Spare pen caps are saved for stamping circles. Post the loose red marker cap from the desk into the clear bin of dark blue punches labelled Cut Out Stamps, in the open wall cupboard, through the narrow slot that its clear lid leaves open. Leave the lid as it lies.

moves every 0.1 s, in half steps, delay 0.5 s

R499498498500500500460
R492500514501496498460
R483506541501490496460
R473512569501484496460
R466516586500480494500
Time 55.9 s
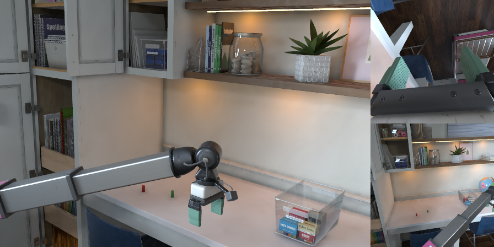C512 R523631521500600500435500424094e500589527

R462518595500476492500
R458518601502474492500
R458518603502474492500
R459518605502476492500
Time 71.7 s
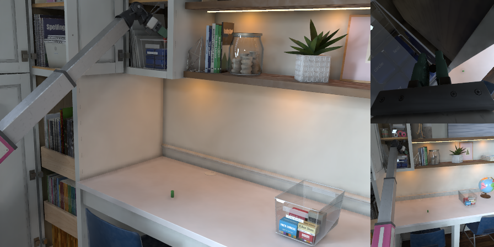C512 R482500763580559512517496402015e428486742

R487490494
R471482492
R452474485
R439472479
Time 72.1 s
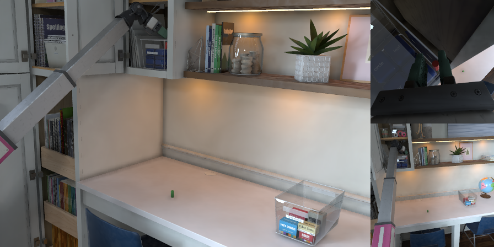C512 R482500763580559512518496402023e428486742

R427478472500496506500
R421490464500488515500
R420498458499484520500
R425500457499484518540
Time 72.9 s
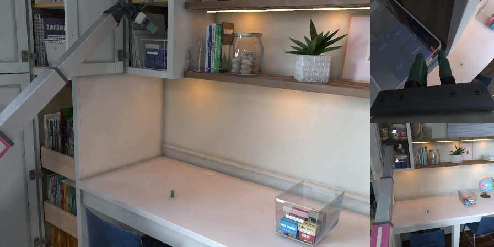C512 R465495758577562515521497402023e414480736

R478498484
hold
R499498496
hold
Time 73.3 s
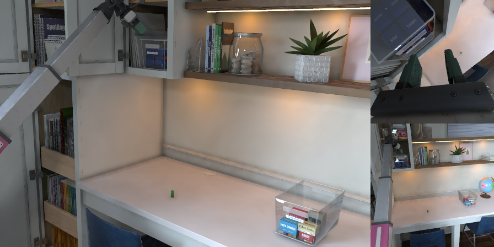C512 R450497750566572523533499406063e404477724

hold
hold
hold
hold
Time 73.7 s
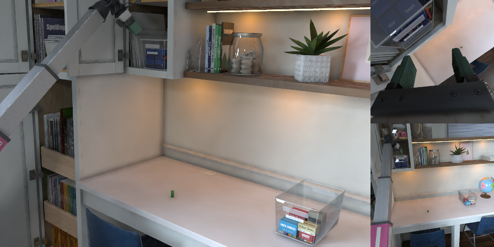C512 R446497748563574524536500407066e402477722

hold
hold
hold
hold
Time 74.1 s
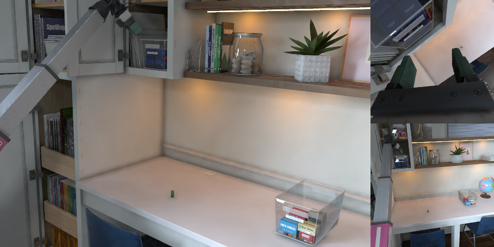C512 R446497748563574524535500406066e402477722

hold
hold
hold
hold
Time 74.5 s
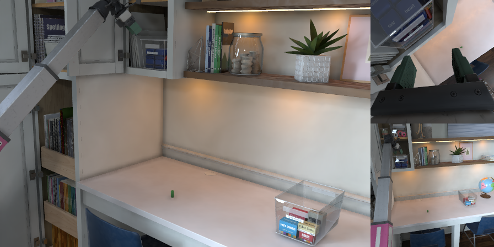C512 R446497748563574524535500406066e402477722

done
